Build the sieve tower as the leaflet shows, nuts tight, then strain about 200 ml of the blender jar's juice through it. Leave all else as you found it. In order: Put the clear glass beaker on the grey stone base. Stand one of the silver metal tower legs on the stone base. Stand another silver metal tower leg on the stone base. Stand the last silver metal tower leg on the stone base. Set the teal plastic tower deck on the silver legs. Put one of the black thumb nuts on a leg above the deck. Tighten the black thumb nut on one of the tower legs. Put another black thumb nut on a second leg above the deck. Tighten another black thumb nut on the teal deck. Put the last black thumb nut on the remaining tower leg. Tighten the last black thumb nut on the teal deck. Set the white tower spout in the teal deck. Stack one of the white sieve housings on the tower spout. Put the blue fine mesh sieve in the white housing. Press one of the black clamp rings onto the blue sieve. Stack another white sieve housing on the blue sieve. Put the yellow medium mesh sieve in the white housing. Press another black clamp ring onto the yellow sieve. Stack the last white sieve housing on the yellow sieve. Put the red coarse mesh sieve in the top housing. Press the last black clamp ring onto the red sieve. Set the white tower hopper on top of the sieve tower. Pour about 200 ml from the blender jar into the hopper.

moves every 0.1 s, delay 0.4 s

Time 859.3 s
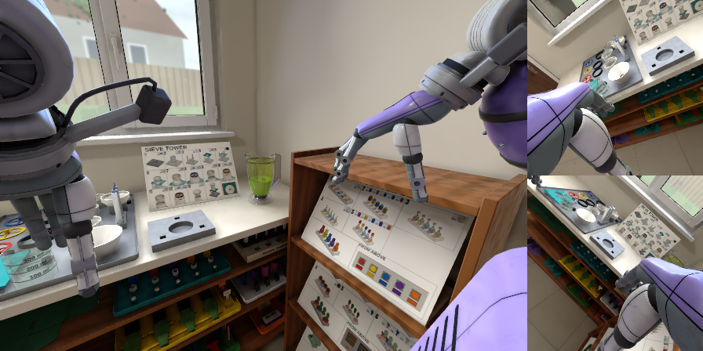C516 R543527327500600500428500570096t515488623i521606624m504606625r487607622e604539300 L448539300500600500572500430096t515512623i521394624m504394625r487393622e416505227 E454517

hold
R500498500 L500498500e500501502
R500493500e495498507 L501492500e498505505
R501486499e492493511 L501485499e499503507
R501479499e491487512 L500479500e500499507
R500474499500500500500e491481512 L500474500e502495507
R500474500e494479507 L500475500e503492506
R500478501e498479502 L500478500500500501500e503490504
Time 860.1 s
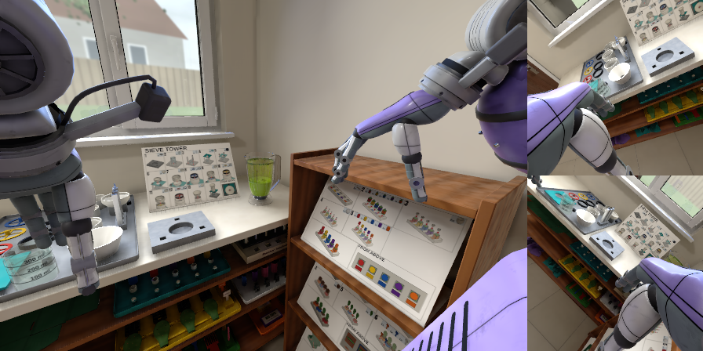C516 R543527327500600500428500570096t515488623i521606624m504606625r487607622e602540302 L448538300500600500572500430096t515512623i521394624m504394625r487393622e416507228 E454517

R500481500e500481500 L500481500e502490502
R500483500e500483500 L500483500e502490502
R500483500e500484500 L500484500e501491502
R500481500e500482500 L500482500e502489502
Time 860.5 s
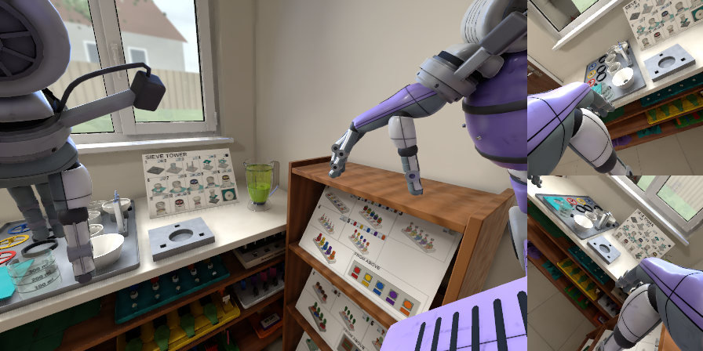C516 R542525328499600500428500570096t515488623i521606624m504606625r487607622e598541308 L447536301500600500572500430096t515512623i521394624m504394625r487393622e415514232 E454517

R500482500e501483500 L500482500e502490502
R500483500e500483500 L500483500e502491502
R500483500e500484500 L500483500e502491502
R500484500e500484500 L500484500e502492503
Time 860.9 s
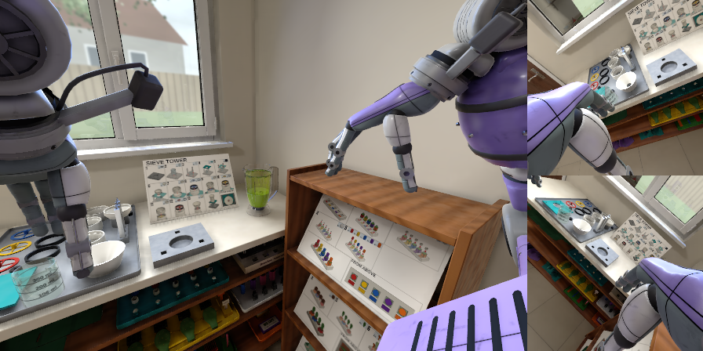C516 R541524329500600500428500570096t515488623i521606624m504606625r487607622e596541309 L446536302499600500572501430096t515512623i521394624m504394625r487393622e415517235 E454517

R500484500e500484500 L500484501e503492503
R499484500e500484500 L500485501e503492503
R499489501e502487499 L500490500500500499500e501493501
Re503492497 L499496500e499495499
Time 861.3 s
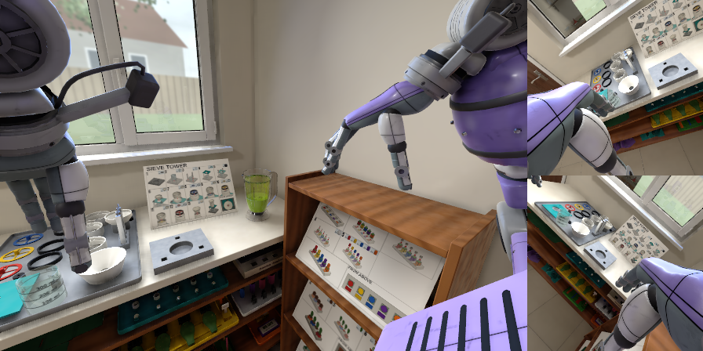C516 R539524330500600500428500570096t515488623i521606624m504606625r487607622e595540310 L444535303499600500572501430096t515512623i521394624m504394625r487393622e415520237 E454517

hold
hold
hold
R500499500
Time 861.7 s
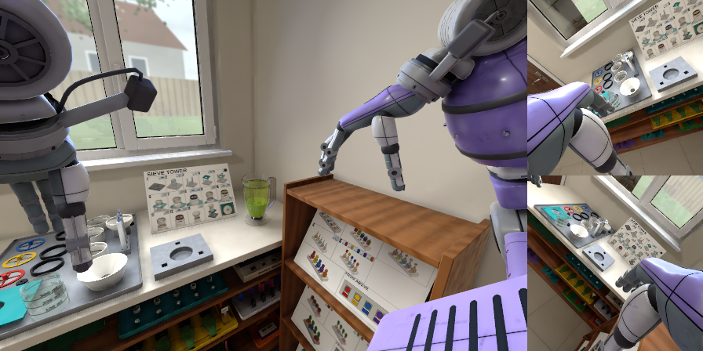C516 R538525332500600500428500570096t515488623i521606624m504606625r487607622e594540311 L443537305500600500572500430096t515512623i521394624m504394625r487393622e415524239 E454517

R499500501
R496505505500502503500
R493511510499505507500
R489518516499507512500
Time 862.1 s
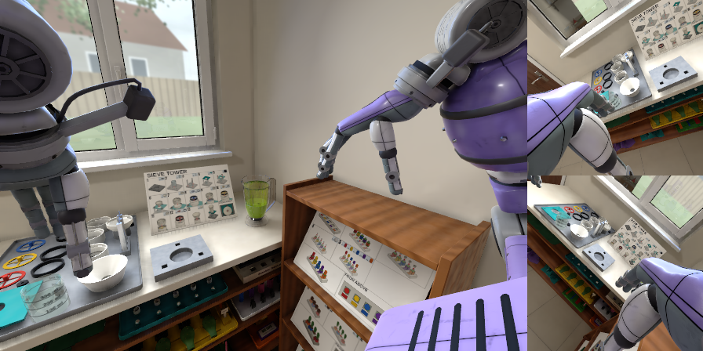C516 R538526332500600500428500570096t515488623i521606624m504606625r487607622e595541311 L443538305500600500572500430096t515512623i521394624m504394625r487393622e414524239 E454517

R485525521499508515500
R483529524498509517500
R483531525498509518500
R484533524499508518500
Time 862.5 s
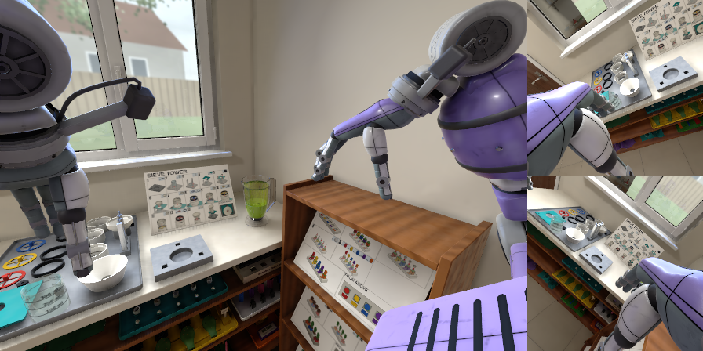C516 R535530335493600499432496573096t515488623i521606624m504606625r487607622e596543309 L443538305500600500572500430096t515512623i521394624m504394625r487393622e414524239 E454517

R486534522500507518500
R486537521500507519500
R487540520500507520500
R488542517501507519500
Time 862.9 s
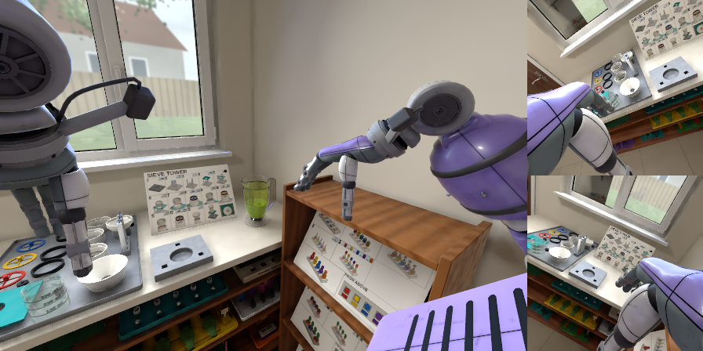C516 R527542345469595499444483581096t515488623i521606624m504606625r487607622e602552301 L443538305500600500572500430096t515512623i521394624m504394625r487393622e414524239 E454517

R490544513501506518500
R493547508501507519500e501526470
R495550503501508519500
R497553495500508518500
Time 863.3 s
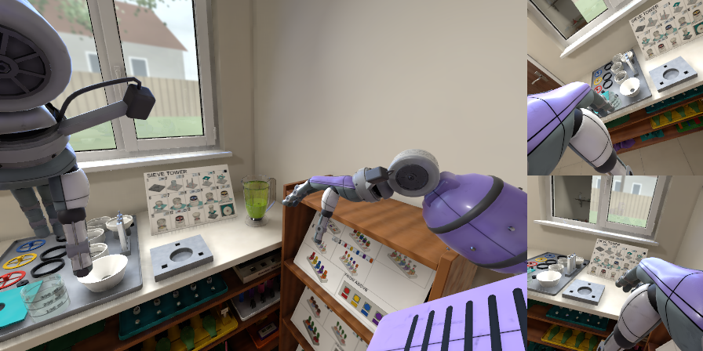C516 R520558354444583503459470586096t515488623i521606624m504606625r487607622e606562290 L443538305500600500572500430096t515512623i521394624m504394625r487393622e414524239 E454517

R500554489499509517500 L500500500
R502552482499510516500
R504550475498510515500
R505545469496510515500
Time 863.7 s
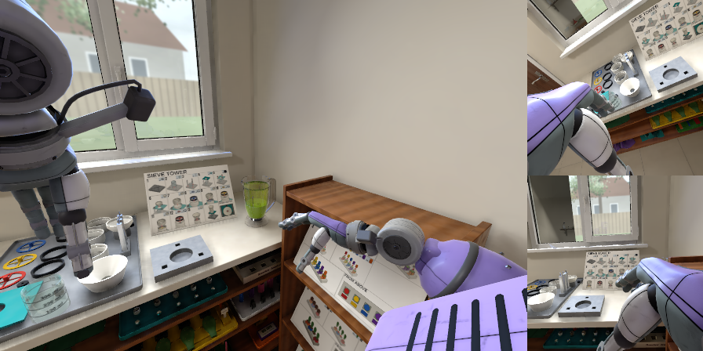C516 R517578357425565511478460589096t515488623i521606624m504606625r487607622e606574278 L443538305500600500572500430096t515512623i521394624m504394625r487393622e414524239 E454517

R506540465495511515500e513480477
R508534463494511514500e511480481
R508526463494510514500e504490478
R507519463494510515500
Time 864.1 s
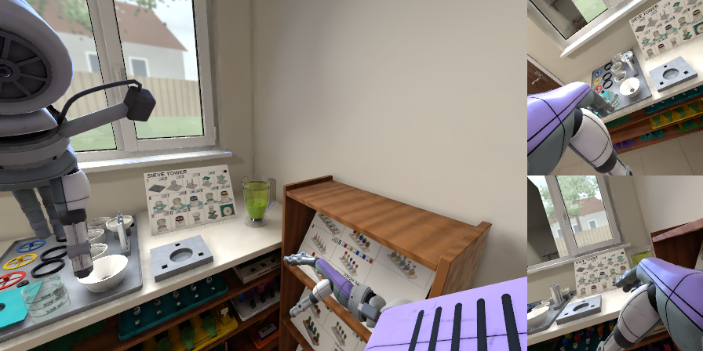C516 R517600349414546521501460591096t515488623i521606624m504606625r487607622e602587259 L443538305500600500572500430096t515512623i521394624m504394625r487393622e414524239 E454517

R506513465494510515500 L500500500
R505508468494509515500
R505504470493509515500
R506501471493510516500
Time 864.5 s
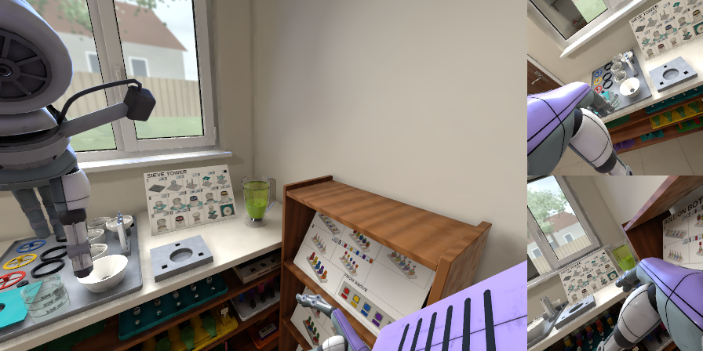C516 R520613333410529533524470592096t515488623i521606624m504606625r487607622e606580248 L443538305500600500572500430096t515512623i521394624m504394625r487393622e414524239 E454517

R506498474495509515500
R504497481496507512500
R503497488497505509500
R502498494499503505500
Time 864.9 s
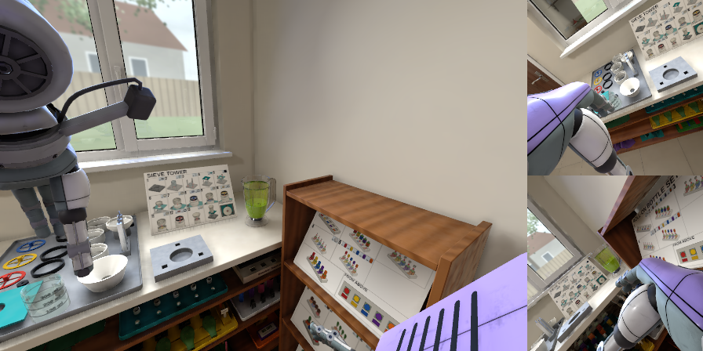C516 R523615319411512544543487589096t515488623i521606624m504606625r487607622e603580235 L443538305500600500572500430096t515512623i521394624m504394625r487393622e414524239 E454517

hold
hold
hold
hold
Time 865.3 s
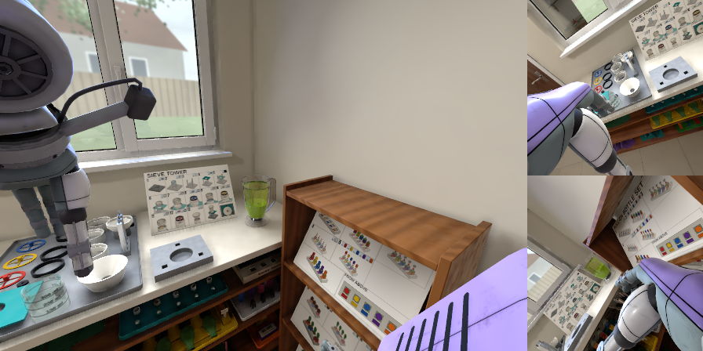C516 R525613312415501553553499585096t515488623i521606624m504606625r487607622e601579227 L443538305500600500572500430096t515512623i521394624m504394625r487393622e414524239 E454517

L500501500500501499500
L499502500500501498500
L499504499500502496500
L499506499500503494500e495513499
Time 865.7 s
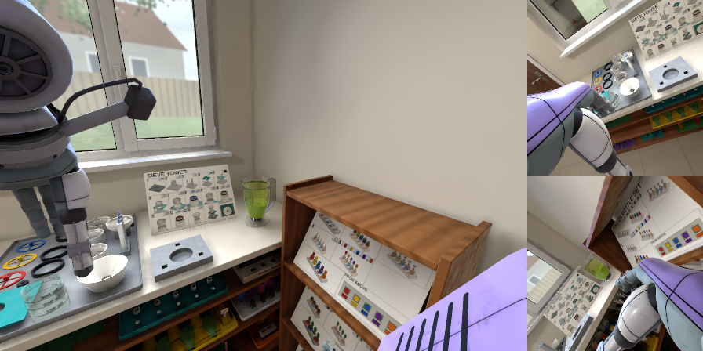C516 R525613312415500553553499585096t515488623i521606624m504606625r487607622e600579226 L443538305500600500572500430096t515512623i521394624m504394625r487393622e414524239 E454517

L498508499500505493500e494518498
L496509498500505491500e493522497
L495509497501505490500e492523495
L494511497502506488500e490526491
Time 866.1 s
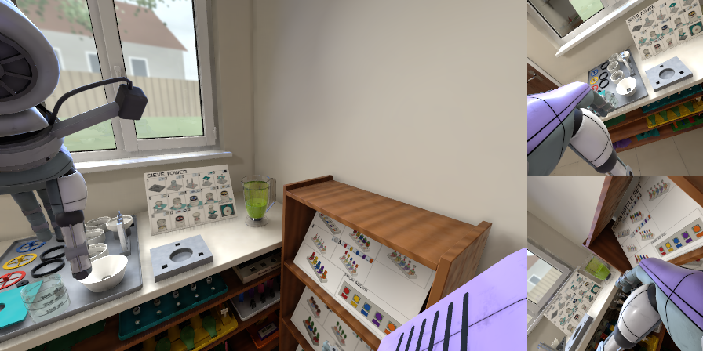C516 R525613312415500553553499585096t515488623i521606624m504606625r487607622e600579227 L443539305504600500570497429096t515512623i521394624m504394625r487393622e413525238 E454517

L492512496503507487500e490530489
L489513495503507486500e491534488
L487515493504506486500e492537486
R500500500 L485515491505505486500e493538483
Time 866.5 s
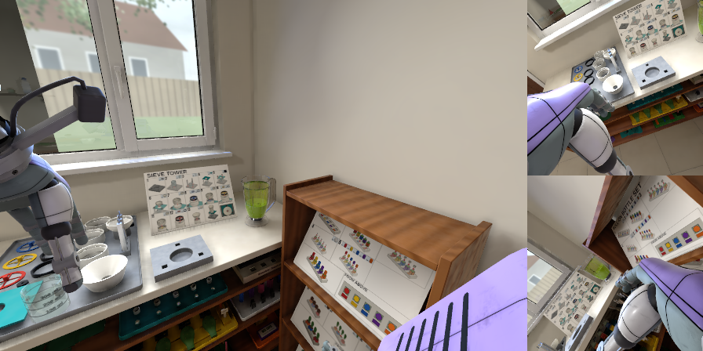C516 R525613312415500553553499585096t515488623i521606624m504606625r487607622e601578227 L442543304518598500563489423096t515512623i521394624m504394625r487393622e410534237 E454517

L482516489506504486500e494540479
L478519487507503486500e496543475
L475520484508502486500e498543472
L472522481509500487500e500543468
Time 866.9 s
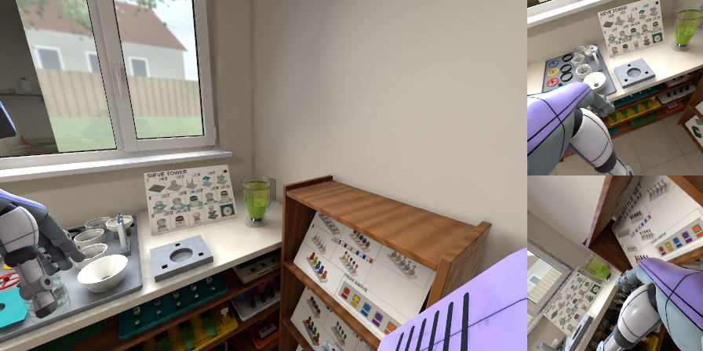C516 R525614312415500553553499585096t515488623i521606624m504606625r487607622e600579227 L438549302538593503552481417096t515512623i521394624m504394625r487393622e406549231 E454517

L469523478510499489500e503542464
L467525473510497491500e507540461
L466527469509495492500e510538457
L466528465509494494500e512534454
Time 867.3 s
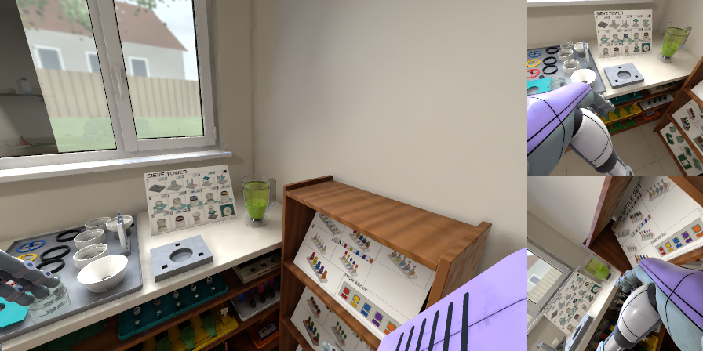C516 R525614312415500553553499585096t515488623i521606624m504606625r487607622e601579227 L428557296557582511545481413096t515512623i521394624m504394625r487393622e405567221 E454517

L465529460508493497500e515531451
L466529456507492500500e517526450
L467528452506491502500
L469527449504490504500
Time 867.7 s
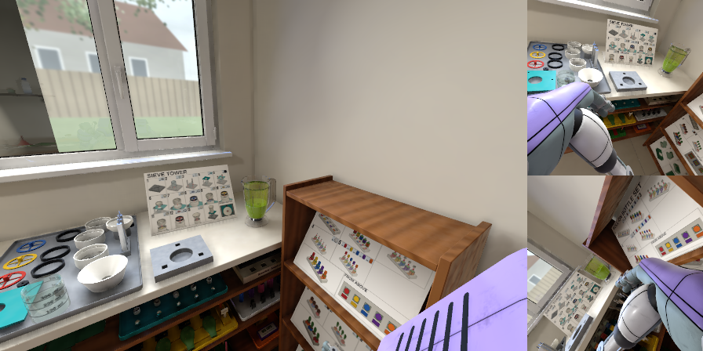C516 R525614312415500553553499585096t515488623i521606624m504606625r487607622e600579227 L414567284566571526548488413096t515512623i521394624m504394625r487393622e407584204 E454517

L472526447501490505500
L474526444499490506500
L477524443497490506500e523500451
L480522444495491506500e523495452
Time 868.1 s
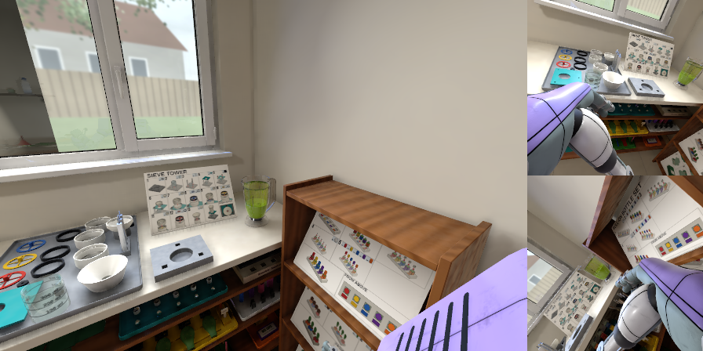C516 R525613312415500553553499585096t515488623i521606624m504606625r487607622e601579227 L398580263559568544560499420096t515512623i521394624m504394625r487393622e417597176 E454517

L482520442493491507500e523491455
L484517443492492507500e522488459
L486514444491493507500e521485461
L489511446490494507500e519482465
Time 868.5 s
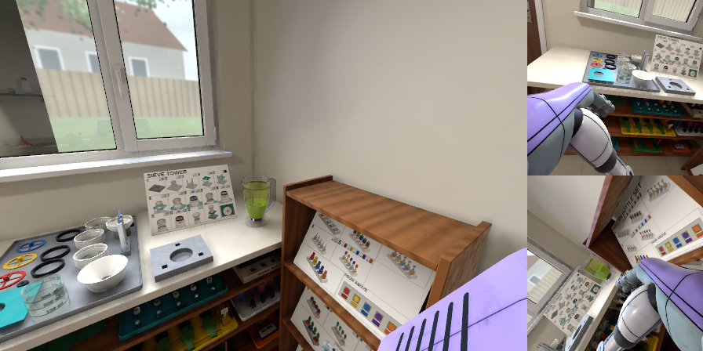C516 R525613312415500553553499585096t515488623i521606624m504606625r487607622e601579227 L388590241547573549570502429096t515512623i521394624m504394625r487393622e425599160 E454517

L491506450489495507500e517479468
L492502452489497507500e515476470
L492498456489498508500e513475473
L493495460489499508500e511474476
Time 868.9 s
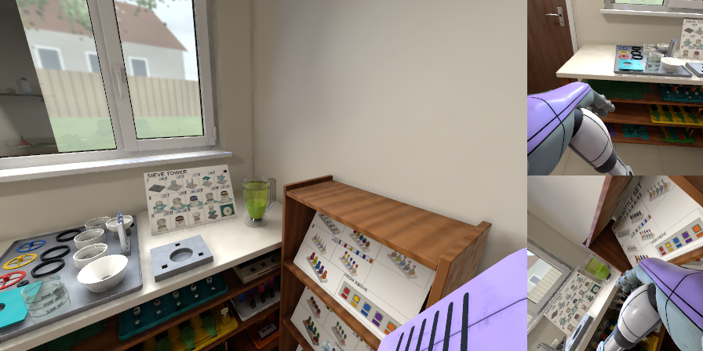C516 R525613312415500553553499585096t515488623i521606624m504606625r487607622e601579227 L381597217533583545578503437096t515512623i521394624m504394625r487393622e435594142 E454517

L495493465489500508500e509474479
L495491469489500507500e507475482
L495490474490501507500e506477485
L496490478491502506500e505477487
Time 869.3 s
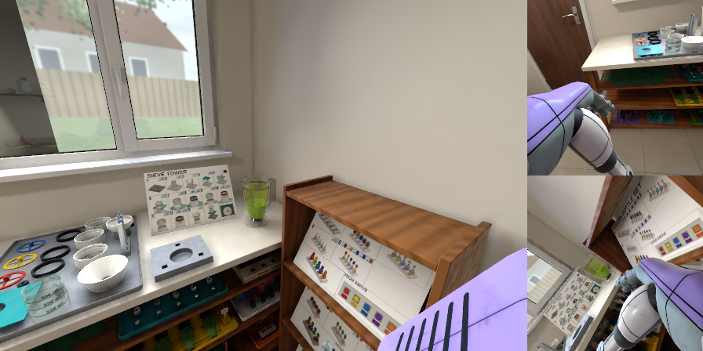C516 R525614312415500553553499585096t515488623i521606624m504606625r487607622e600579227 L377598197521592533581502441096t515512623i521394624m504394625r487393622e442585129 E454517

L496490481491502506500e503477489
L496490485492502505500e502480491
L497490488493502505500e502483493
L498491490494503504500e501486495
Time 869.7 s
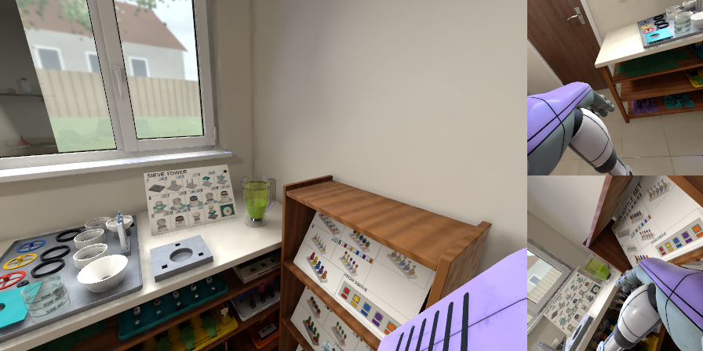C516 R525613312415500553553499585096t515488623i521606624m504606625r487607622e600579227 L375594183511598518580502440096t515512623i521394624m504394625r487393622e445574121 E454517

L498493493495503503500e500487496
L498494495496502502500e499489497
L498495496497501502500e499490498
L499496497497501502500
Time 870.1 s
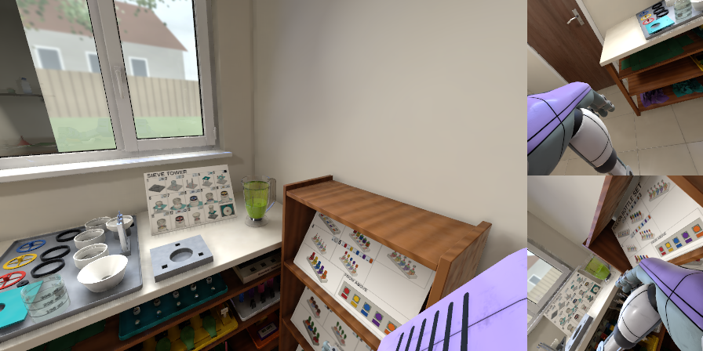C516 R525613312415500553553499585096t515488623i521606624m504606625r487607622e600579227 L373589176504600507578501437096t515512623i521394624m504394625r487393622e446566117 E454517

L499498498
hold
L500500500
hold
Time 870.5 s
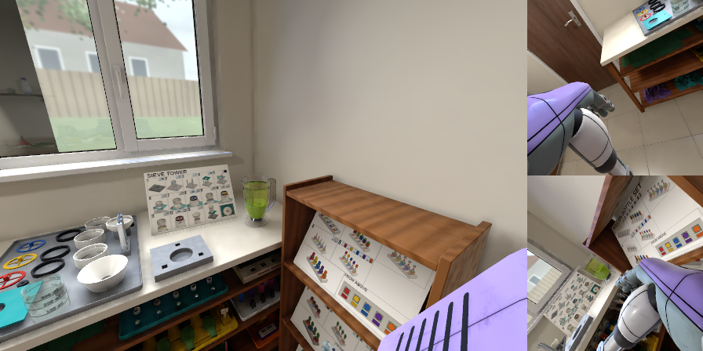C516 R525613312415500553553499585096t515488623i521606624m504606625r487607622e600579227 L372587174501600501576500435096t515512623i521394624m504394625r487393622e446561116 E454517

hold
hold
B503500497
B510502490
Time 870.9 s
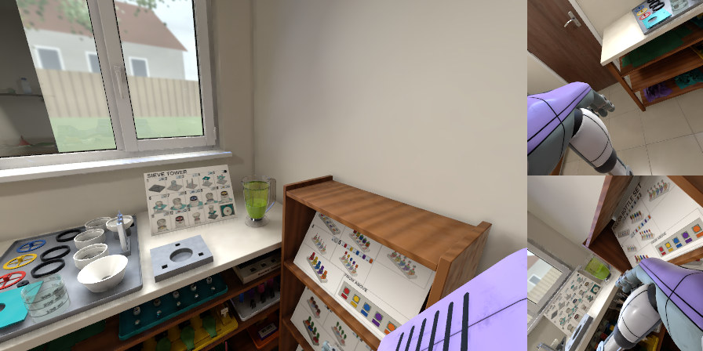C516 R525614312415500553553499585096t515488623i521606624m504606625r487607622e600579227 L372587174500600500575500434096t515512623i521394624m504394625r487393622e446560116 E454517

B519503481
R498501501499500500500 B528504472
B537505464
B544506456
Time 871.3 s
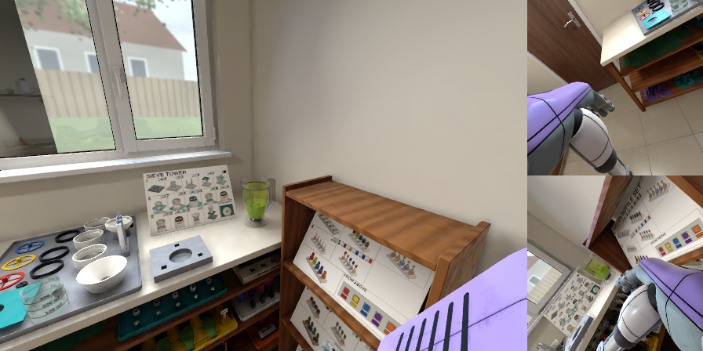C516 R525614312415500553553499585096t515488623i521606624m504606625r487607622e600579227 L372587174500600500575500434096t515512623i521394624m504394625r487393622e446561115 E454517

B551506448
B557507443
B562507438
R499500501 B565507435
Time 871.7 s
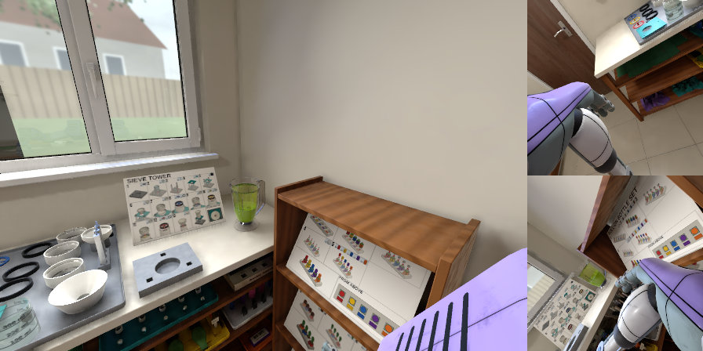C516 R525614312415500553553500585096t515488623i521606624m504606625r487607622e602579227 L372587174500600500575500434096t515512623i521394624m504394625r487393622e449561113 E454517

B569507431
B569507431
B569507430
B570507430
